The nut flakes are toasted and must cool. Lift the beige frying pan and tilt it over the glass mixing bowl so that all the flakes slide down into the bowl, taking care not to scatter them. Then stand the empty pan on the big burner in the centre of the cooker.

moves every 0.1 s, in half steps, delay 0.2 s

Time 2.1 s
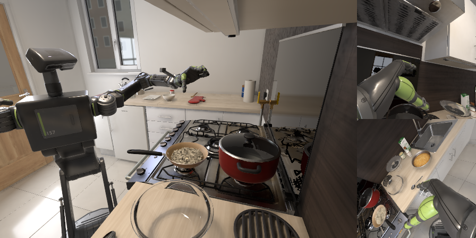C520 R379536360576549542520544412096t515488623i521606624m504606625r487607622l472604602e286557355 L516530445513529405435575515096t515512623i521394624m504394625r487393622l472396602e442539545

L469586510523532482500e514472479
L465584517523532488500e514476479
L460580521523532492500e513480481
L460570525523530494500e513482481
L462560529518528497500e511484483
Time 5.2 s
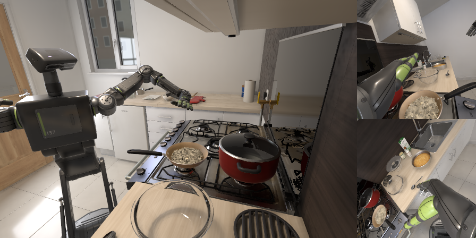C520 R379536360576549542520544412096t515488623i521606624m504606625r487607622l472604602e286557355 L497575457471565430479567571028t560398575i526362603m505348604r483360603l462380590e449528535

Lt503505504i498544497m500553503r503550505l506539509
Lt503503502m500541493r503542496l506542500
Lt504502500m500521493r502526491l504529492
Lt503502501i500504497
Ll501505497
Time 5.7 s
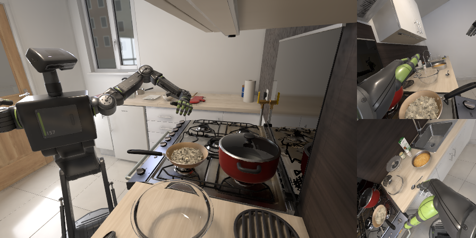C520 R379536360576549542520544412096t515488623i521606624m504606625r487607622l472604602e286557355 L497575457471565430479567571000t562403579i523417608m504411612r486415609l467423596e449528535

L494498498
L485504489i500500499l500501499
L473512482502502498500
L462522473504504498500
L451528464504506498500
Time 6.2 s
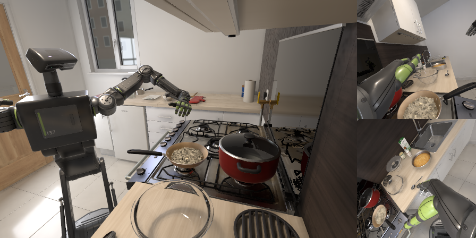C520 R379536360576549542520544412096t515488623i521606624m504606625r487607622l472604602e286557355 L495576455471565430479567571000t564404580i523420605m505416611r487422606l469432591e448528535

L441534455504506496500
L434538451504506496500
L432542449506506496500
L432542449506506494500
L430542447506506494500
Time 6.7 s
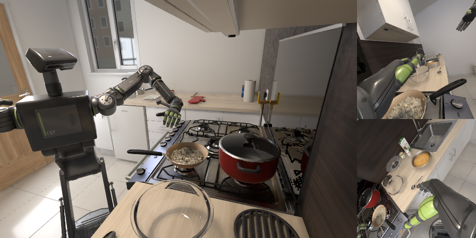C520 R379536360576549542520544412096t515488623i521606624m504606625r487607622l472604602e286557355 L479586445469569435485564575000t564404580i523419605m505416611r487422606l469432591e449528536

L430540449506506496500
L432540449504506496500
L435538451504506496500
L445530460504506496500
L456522471
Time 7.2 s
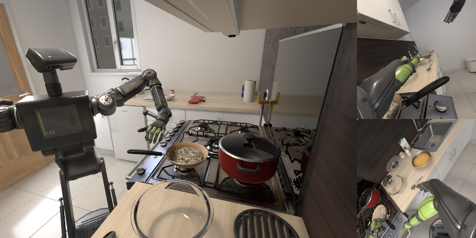C520 R379536360576549542520544412096t515488623i521606624m504606625r487607622l472604602e286557355 L461599430468574440492561579000t564404580i523419605m505416611r487422606l469432591e454534534

L467518479502502498500
L477512484502502498500
L487504491
hold
hold
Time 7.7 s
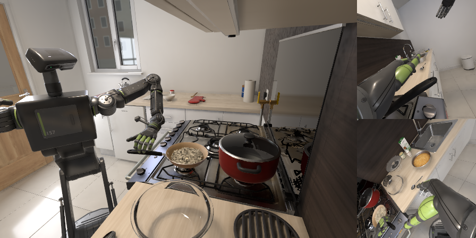C520 R379536360576549542520544412096t515488623i521606624m504606625r487607622l472604602e286557355 L451604424468576443496559581000t564404580i523419605m505416611r487422606l469432591e460541531

L498498502
hold
L498500500
L498512502
L498526504
L498534504
L500538504
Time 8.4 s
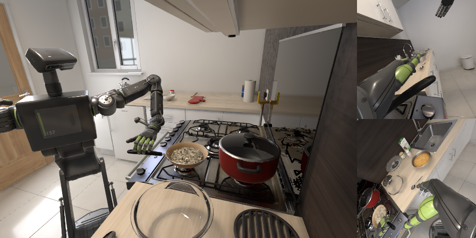C520 R379536360576549542520544412096t515488623i521606624m504606625r487607622l472604602e286557355 L451607424468576443495559581000t564404580i523419605m505416611r487422606l469432591e460542531

L498536506
L498532506
L497528508
L497524508
L495518508
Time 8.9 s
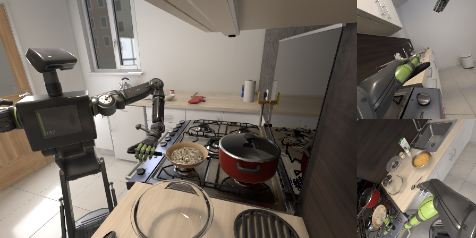C520 R379536360576549542520544412096t515488623i521606624m504606625r487607622l472604602e286557355 L451617425468576443496559581000t564404580i523419605m505416611r487422606l469432591e463548529

L498512506
L498506504
hold
hold
Li499513493m500514492r501513492l501510493
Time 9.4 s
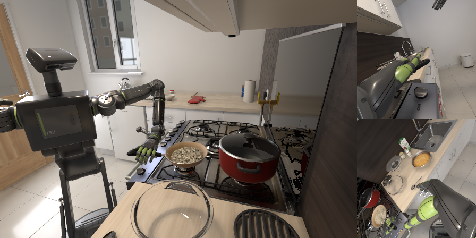C520 R379536360576549542520544412096t515488623i521606624m504606625r487607622l472604602e286557355 L451621427468576443495559581000t565404580i523419605m505416611r487422606l469432591e465550528

hold
Li500512492m500514492r500513492l501510493
Li500510491m500512490r500511490l501508492
Li500509491m500510490r500509490l501507491
Li500508490m500508489r500508489l500498502
Li500506490m501507489r500506489
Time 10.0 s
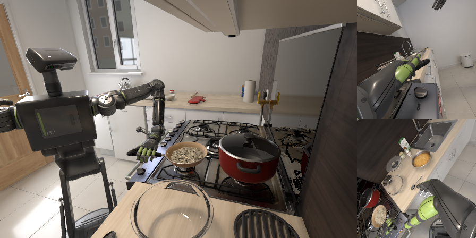C520 R379536360576549542520544412096t515488623i521606624m504606625r487607622l472604602e286557355 L451621427468576443496559581000t565404580i523436594m504434600r488439595l470445581e465550528

Li500506490m501507489r501506489
Li500506489m500507488r500506489
Li500500501m500506488r500506488
Li500500501m500504492r500503493l500501499
Li500500499m500499500r500499500
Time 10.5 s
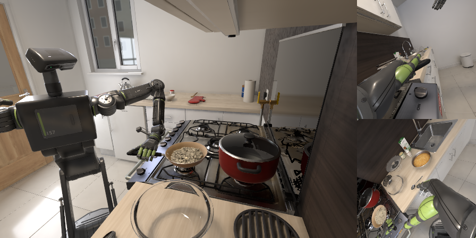C520 R379536360576549542520544412096t515488623i521606624m504606625r487607622l472604602e286557355 L451621427468576443496559581000t565404580i522447578m505447581r488450576l470443583e465550528

Li500500499m500500499r500499500l500502498
Li500501498l500502498
Li500501498m500500498l500502498
Lm500500498r500500499l500502498
Li500501498r500500499l500502498
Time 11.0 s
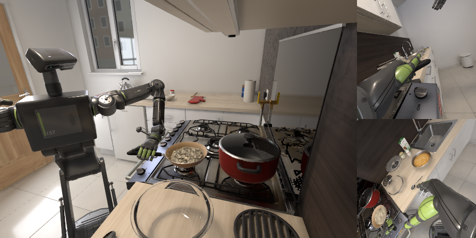C520 R379536360576549542520544412096t515488623i521606624m504606625r487607622l472604602e286557355 L451621427468576443496559581000t565404580i522448579m505450574r488452570l470445581e465550528

Li500501497m500500497r500500498
Lm500500497r500500498
Lr500500498l500501499
Li500501497m500500497r500500498
Lr500500498
Lm500500497r500500498l501501499
L500498502i500501497m500500497r500500498
hold
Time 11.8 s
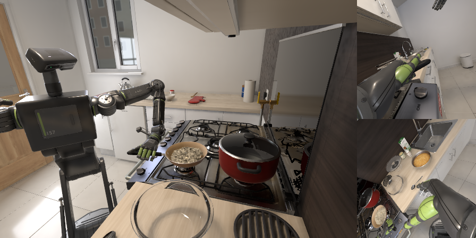C520 R379536360576549542520544412096t515488623i521606624m504606625r487607622l472604602e286557355 L451621427467575443495559581000t565404579i522450576m505451571r488453567l470448578e465550528

Lm500500497r500500498l500501499
L498498502
Li500501497m500500497r500500498l500501499
Ll500501499
L498494502m500500497r500500498
L498488502l500501499
L498480502m500500497r500500498l500501499
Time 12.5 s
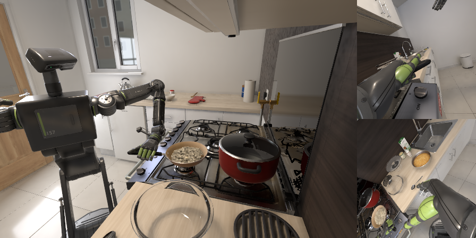C520 R379536360576549542520544412096t515488623i521606624m504606625r487607622l472604602e286557355 L451621427467575443495559581000t565404579i522451574m505453570r488454565l471450576e465550528

L498472502
L498464500l500501499
L496458500r500499497
L498452502i500501497m500499496l500501499e476478520
L498450502503500490500l500501499e475478518
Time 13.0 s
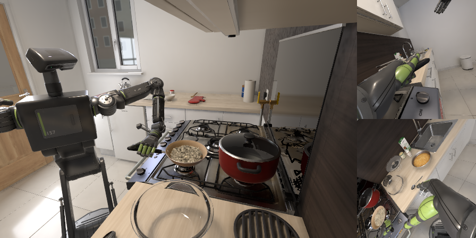C520 R379536360576549542520544412096t515488623i521606624m504606625r487607622l472604602e286557355 L451615427466575443494559581000t564402578i522451574m505454570r488456566l471451574e463547529

L498456502m500499496e479474512
L498462502r499498496l500501499e483476507
L498470502m500499496e486480505
L498474502l500501499e488484503
L498482502r500499497e492490501
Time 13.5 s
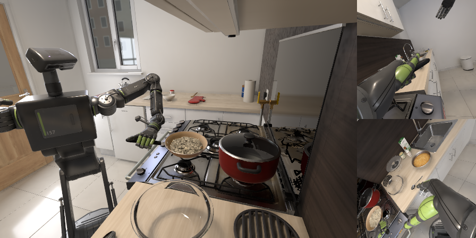C520 R379536360576549542520544412096t515488623i521606624m504606625r487607622l472604602e286557355 L451604427467575443494558581000t564402578i522452573m505455569r488457565l471453573e458541533

L498490502501500492500i500500497m500499496l500501499e494496502
Le498498500
Lr500498496l500501499
L496494502501500490500i500500497m500499496
L494492496l500500499
